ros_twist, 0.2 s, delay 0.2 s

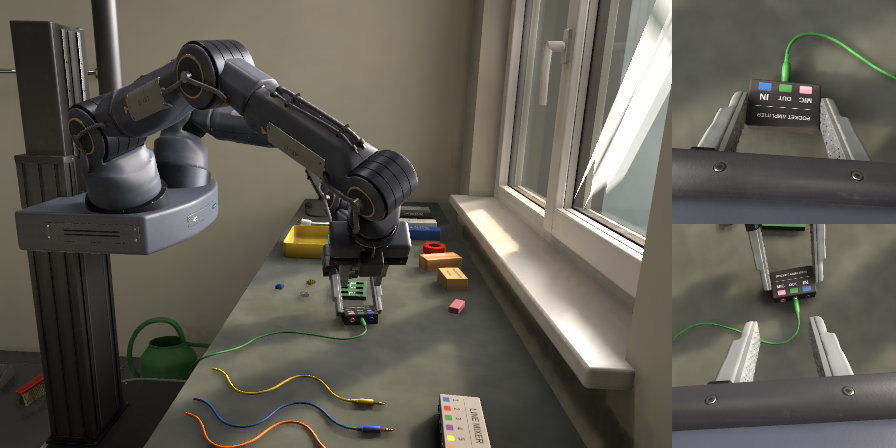R 548 -396 115, -10 64 -76, 99 15 0, 42. L 545 -296 22, 16 -69 -71, -97 -23 0, 59. Camera 556 -1163 391, -6 97 -24, 100 7 2

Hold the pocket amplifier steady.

right_twist: {linear: {x: 0.000, y: 0.000, z: 0.000}, angular: {x: 0.00, y: 0.00, z: 0.00}}
right_gripper: {position: 0.050}
left_twist: {linear: {x: 0.028, y: -0.016, z: -0.005}, angular: {x: -0.01, y: -0.01, z: 0.60}}
left_gripper: {position: 0.050}
